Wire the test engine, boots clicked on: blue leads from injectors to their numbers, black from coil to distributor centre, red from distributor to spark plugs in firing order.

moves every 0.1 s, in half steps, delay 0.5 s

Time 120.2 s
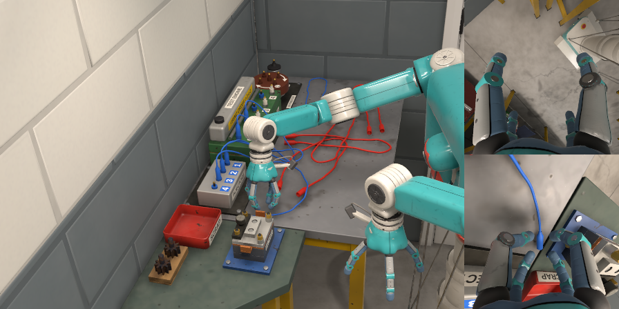C534 R497754575497597475441478423036t500475623i525500623m500525623r475500623e559712629 L557720471500600500504500600126t500573623i573500623m500427623r427500623e604654418

R500530497
R502528496
R501520494501500502500
R502510496
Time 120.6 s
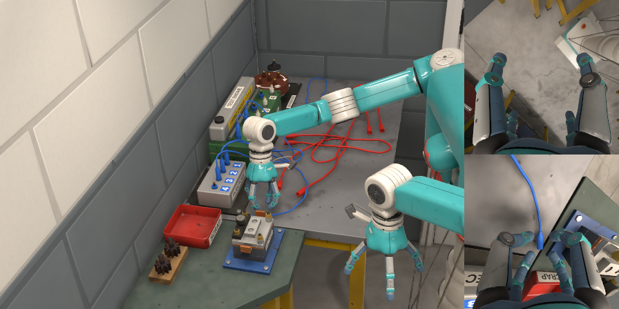C534 R497754575497597475441478422036t500475623i525500623m500525623r475500623e559712628 L557720471500600500504500600126t500573623i573500623m500427623r427500623e604654418

R502504499
hold
hold
Rt500499500
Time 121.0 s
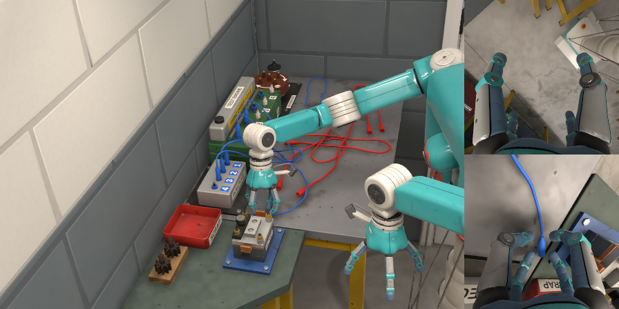C534 R497760575497597475440478423036t500475623i525500623m500525623r475500623e560714627 L557720471500600500504500600126t500573623i573500623m500427623r427500623e604654418

Rt500504500i496500500m500496500r505500500
R500504497500502500500i495500500m500495500r506500500
R500506497500504500500t500504501i495500500m500495500r506500500
R500504497t500503501i495500500m500495500r506500500
Rt500503501i495500500m500495500r506500500
Rt500503501i495500500m500495500r506500500
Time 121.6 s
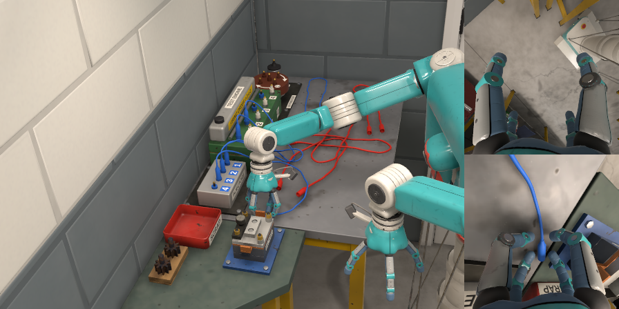C534 R497762574496597475440478423035t500476623i525500623m500525623r475500623e560715626 L557720471500600500504500600126t500573623i573500623m500427623r427500623e604654418

Rt500503501i495500500m500495500r506500500
Rt500504501i495500500m500500499r501500500
Rt500504500i494500500m500500499r500500499
Rt500505500i494500500
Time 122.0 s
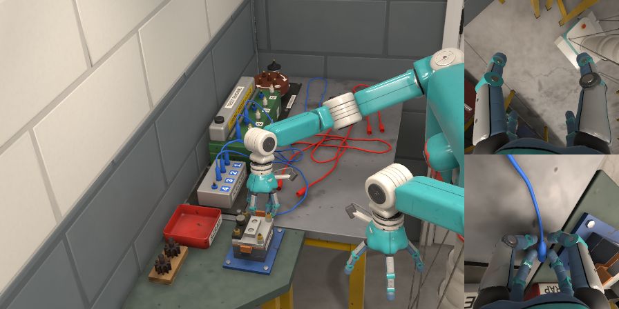C534 R497762574496597476439478424024t500483622i520500623m500520623r481500624e560715626 L557720471500600500504500600126t500573623i573500623m500427623r427500623e604654418

Rt500502500i498500499m500499499r502500499
Rt500508496i487500493m500486494r515500494
Rt500516490i476500484m500475486r526500485
R502502499t500521485i469500476m500468479r532500477
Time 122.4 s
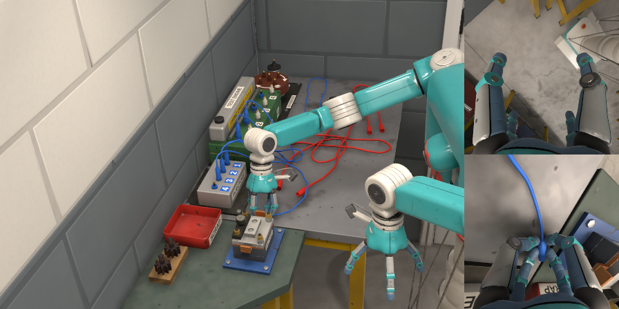C534 R496762574496597476439478424016t500487623i515500623m500517624r485500624e560715626 L557720471500600500504500600126t500573623i573500623m500427623r427500623e604654418

hold
hold
R502500499t500518487i472500479m500470479r530500478
R502498499t500511492i480500486m500477486r523500485
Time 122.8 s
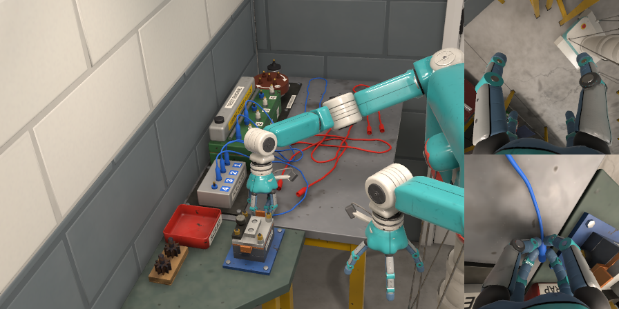C534 R497762574496597476439478424013t500491623i512500624m500517623r486500623e560715626 L557720471500600500504500600126t500573623i573500623m500427623r427500623e604654418

R502498499503500500500t500498498i497500496m500492495r506500495
R502498499508500501500t500488501i510500501m500504500r494500500
R502498499517500502500t500487502i512500502m500506501r492500501
R502498499522500503500t500487502i513500502m500506501r492500501
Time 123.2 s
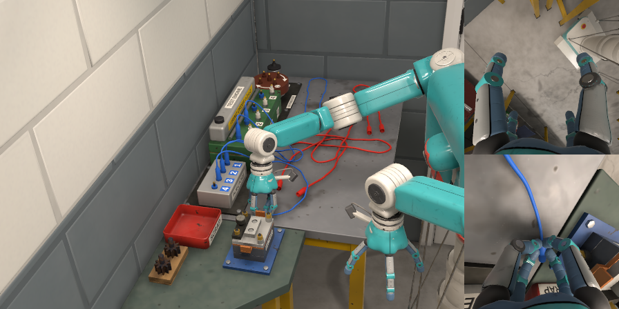C534 R497763574496597476439478424009t500493622i509500622m500516623r487500623e560715626 L557720471500600500504500600126t500573623i573500623m500427623r427500623e604654418

R502500499520500503500t500494501i507500501
R500500497517500502500t500496501i502500500m500501500r498500500
Ri499500500
R503498500m500499500r501500500
hold
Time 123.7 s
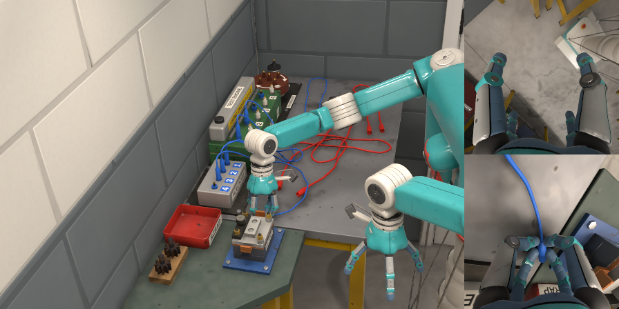C534 R497763574495598482439483422021t500484622i515500622m500518623r483500623e559714624 L557720471500600500504500600126t500573623i573500623m500427623r427500623e604654418

Rt500498502
Rt500502501i496500500m500496500r504500500
R500500500500496500500t500504501i495500500m500495500r505500500
R500502500500494500500t500505500i495500500m500495500r505500500
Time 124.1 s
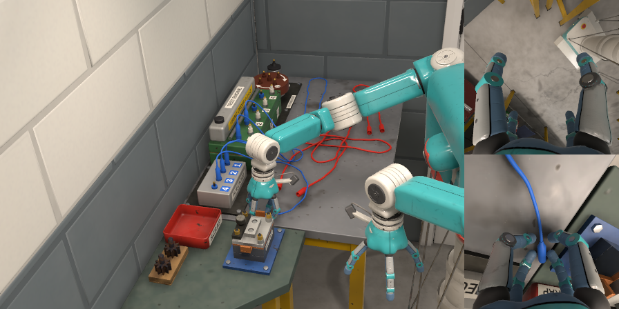C534 R496763573494600494439491421029t500479622i522500623m500522623r478500623e559711619 L557720471500600500504500600126t500573623i573500623m500427623r427500623e604654418

Rt500505500i495500500m500494500r506500500
R500502497t500505500i495500500m500499500r501500500
Rt500505500i495500500m500500499
Rt500505500i495500500r500500499
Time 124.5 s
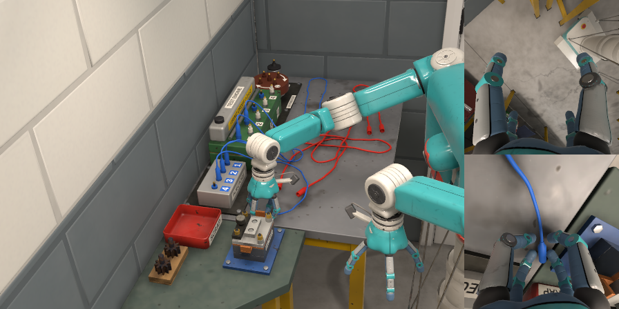C534 R497763574494600494439491421027t500479623i520500623m500520623r480500623e559712620 L557720471500600500504500600126t500573623i573500623m500427623r427500623e604654418

Rt500500499i494500500
Rt500505497i492500496m500491496r510500496
Rt500513492i481500487m500478489r522500488
Rt500521487i472500478m500469481r531500480
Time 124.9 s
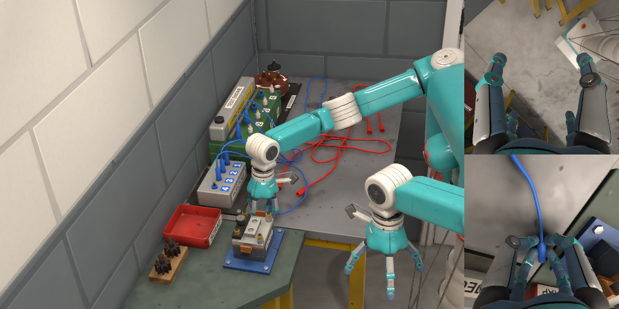C534 R497763574494600494441492419018t500486623i514500623m500517624r483500624e559711619 L557720471500600500504500600126t500573623i573500623m500427623r427500623e604654418

Rt500521486i471500477m500469479r532500478
hold
Rr530500479
hold
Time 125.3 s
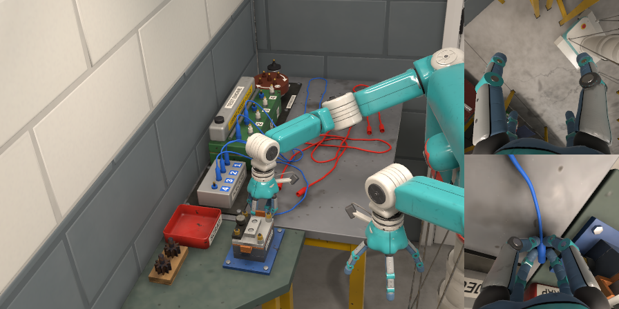C534 R497763574494600494441492419016t500488623i511500624m500517623r483500623e559711619 L557720471500600500504500600126t500573623i573500623m500427623r427500623e604654418

hold
R504486505
R505470514501498502500
R506448528502492506500
R509434541504484509500
R507428552508474514500e496476568
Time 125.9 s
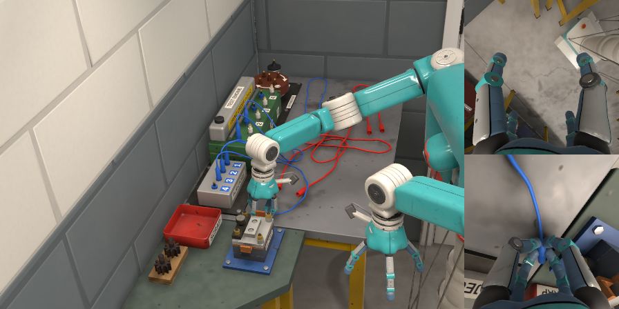C534 R497763574494600494441491419010t500490622i509500622m500514622r486500623e559711619 L557720471500600500504500600126t500573623i573500623m500427623r427500623e604654418

R508428560513468518500
R506434564517462519500
R504440565519458521500
R504444562521456521500
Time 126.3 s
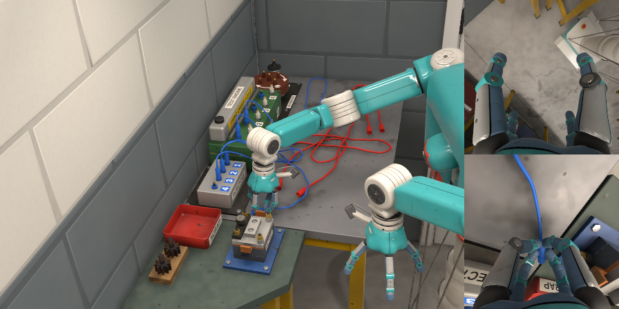C534 R497757577492600495444491418009t500491621i509500622m500514622r486500623e558711624 L557720471500600500504499600126t500573623i573500623m500427623r427500623e604654418

R504448562526456521500
R503452560529456521500
R503454560531456521500
R503458560533456520500
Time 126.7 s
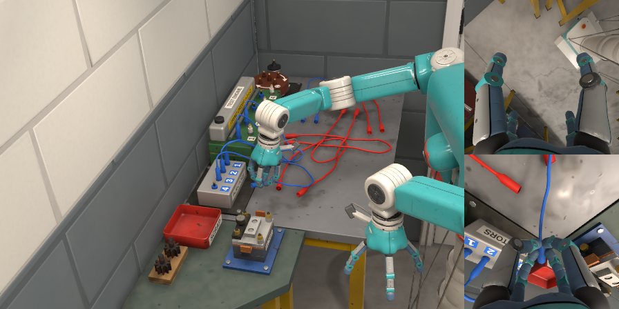C534 R498743589480598501465494406009t500491621i509500622m500514622r486500623e558706640 L557720471500600500504499600126t500573623i573500623m500427623r427500623e604654418

R502460562536456518500
R502464562539458518500
R503464560542458519500
R503466560545460516500
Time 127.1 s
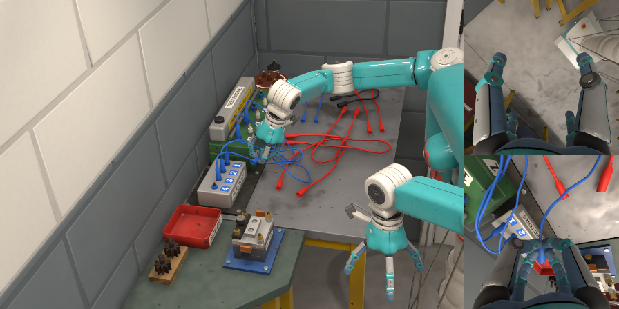C534 R498731603463592509498509400009t500491621i509500622m500514622r486500623e561700654 L557720471500600500504499600126t500573623i573500623m500427623r427500623e604654418

R503468563546462515500
R503470563548464514500
R501472564548466514500
R501472564550470512500
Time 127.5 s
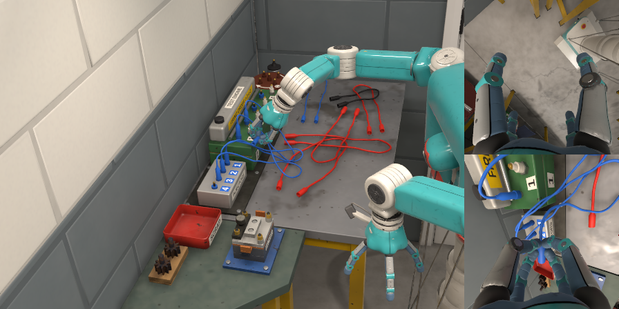C534 R498723617445582518526537411009t500491621i509500622m500514622r486500623e567693666 L557720471500600500504500600126t500573623i573500623m500427623r427500623e604654418

R502476566551472511500
R501478567554474512500
R502480572554476512500
R501484574554480509500
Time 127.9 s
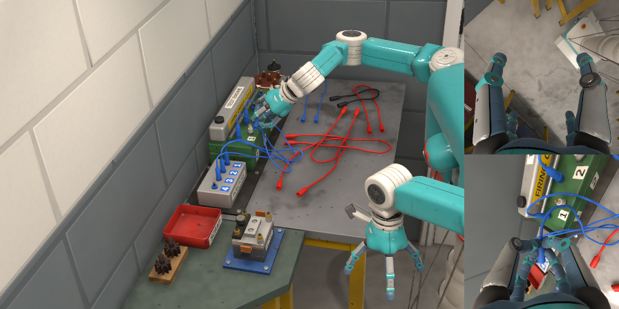C534 R498716631430567526542568440009t500491621i509500622m500514622r486500623e575687677 L557720471500600500504500600126t500573623i573500623m500427623r427500623e604654418

R501488574553482507500
R501494577553484507500
R500500583552488508500
R500510586549492508500
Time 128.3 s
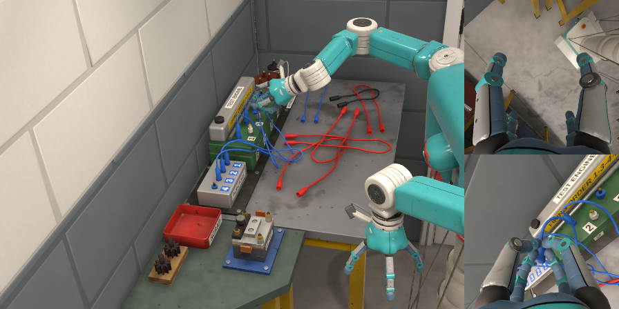C534 R498711645419548532544588480009t500491621i509500622m500514622r486500623e585682686 L557720471500600500504500600126t500573623i573500623m500427623r427500623e604654418

R499522581545492506500
R500538570539494505500
R501550554531498504500
R500544530521500504500
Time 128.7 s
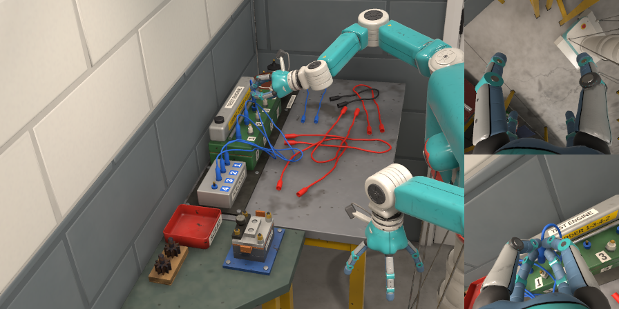C534 R497708662411529536539589523009t500491621i509500622m500514622r486500623e595680693 L557720471500600500504500600126t500573623i573500623m500427623r427500623e604654418

R500532510512500503500
R501516502506500501500
hold
hold
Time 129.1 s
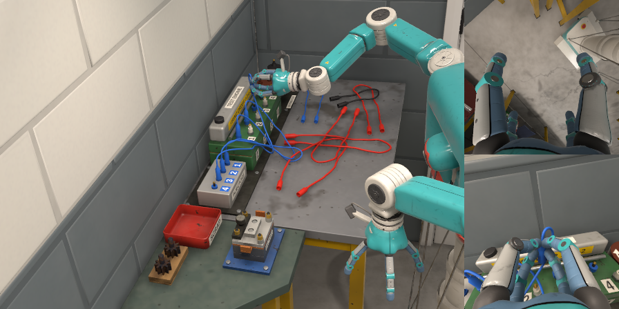C534 R497713679408512538533577554009t500491621i509500622m500514622r486500623e603682697 L557720471500600500504500600126t500573623i573500623m500427623r427500623e604654418

hold
R500504500
R500512500
R502518499502500499500
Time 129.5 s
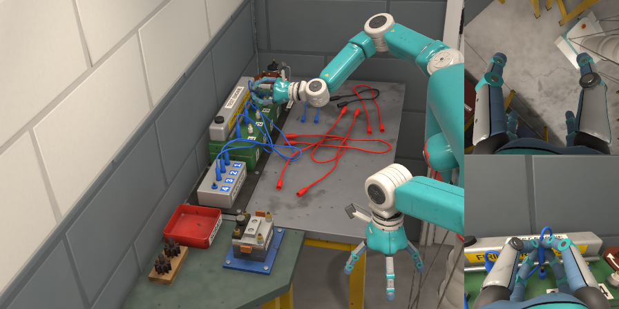C534 R497721683408506539531571563009t500491621i509500622m500514622r486500623e602686697 L557720471500600500504500600126t500573623i573500623m500427623r427500623e604654418

R502518499
R503514500
R501512502
R501514502e492504496
R503518500
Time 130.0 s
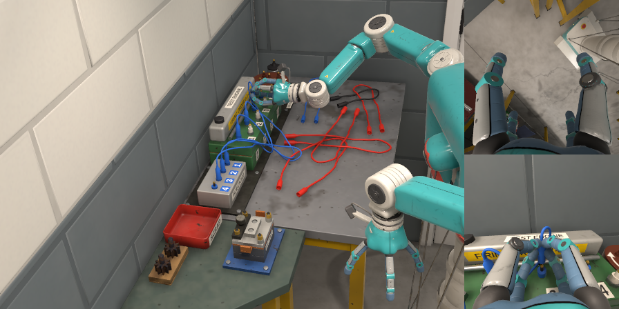C534 R497723683408506539531571563009t500491621i509500622m500514622r486500623e602687696 L557720471500600500504500600126t500573623i573500623m500427623r427500623e604654418

R500514500
hold
hold
hold
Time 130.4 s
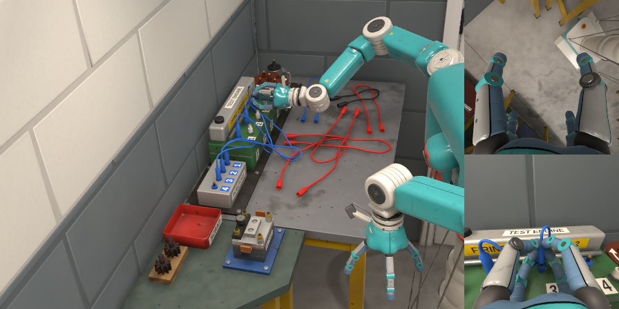C534 R497726683408506539532571563009t500491621i509500622m500514622r486500623e601689696 L557720471500600500504500600126t500573623i573500623m500427623r427500623e604654418

R500520500
R502532499
R503540500
R500542500498498497500
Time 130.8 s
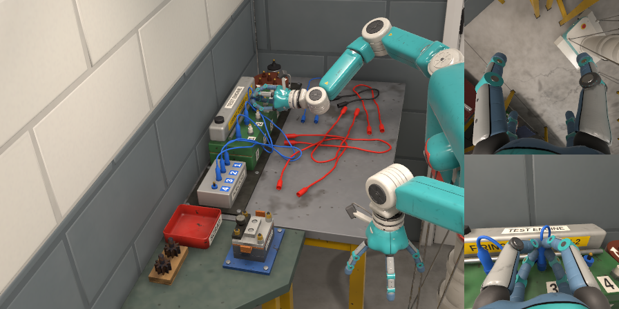C534 R497727683408505539531571563009t500491621i509500622m500514622r486500622e600690696 L557720471500600501504499600126t500573623i573500623m500427623r427500623e604654418

R500544500499498498500
R502540499500498500500
R500522500498500494500
R498502501
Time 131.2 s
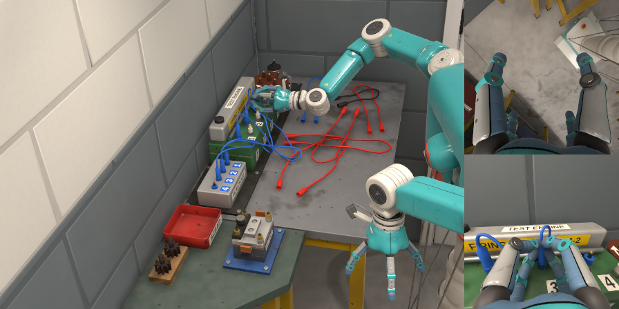C534 R497729683408505539531571564009t500491621i509500622m500514622r486500622e600691695 L557720471500600501504499600126t500573623i573500623m500427623r427500623e604654418

R498494501496498491500
R498492501
R500492500
Rt500515491i477500484m500475484r526500483
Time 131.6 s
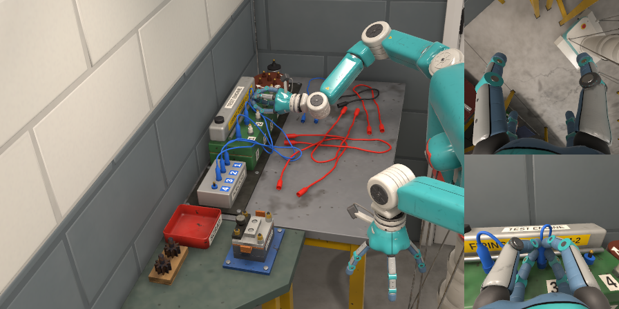C534 R497729683408499539527571565009t500491621i509500622m500514622r486500622e599693695 L558720470500600501504499600126t500573623i573500623m500427623r427500623e604654418

Rt500510494i483500489m500480489r521500488
Rt500506497i489500494m500486493r515500493
Rt500503499i492500496m500490495r511500495
Rt500499500i498500498m500494497r507500496
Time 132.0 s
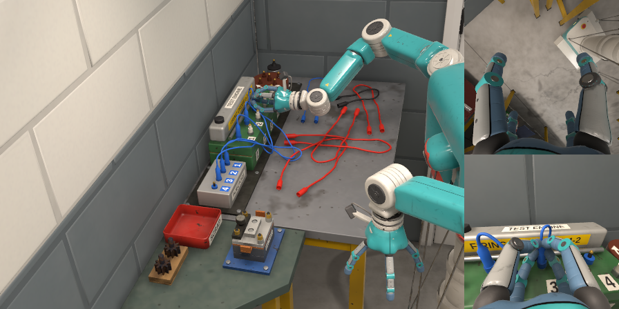C534 R497728683408505538530571563009t500492621i508500621m500514622r486500623e601690696 L557720471500600500504500600126t500573623i573500623m500427623r427500623e604654418

R500496500t500490501i508500500m500503499r498500498
Rt500485502i515500501m500509500r491500500
R504494499t500485502i516500502m500509500r491500500
R514492495m500508501r491500501
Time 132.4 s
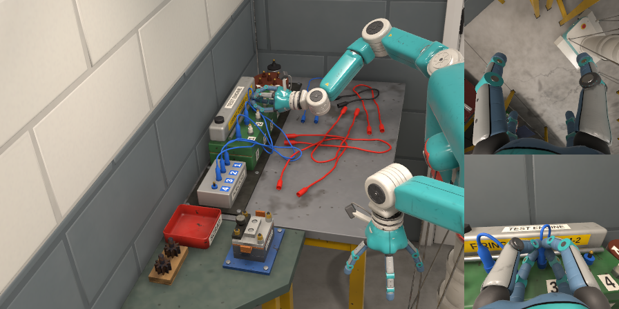C534 R497728683408505538530571563009t500492621i508500622m500515623r485500623e601690696 L557720471500600500504500600126t500573623i573500623m500427623r427500623e604654418

R526488488t500497500i505500501m500504500r493500500
R548480481m500501500r497500500
R569472475499502498500r501500500
R578474484485502494500
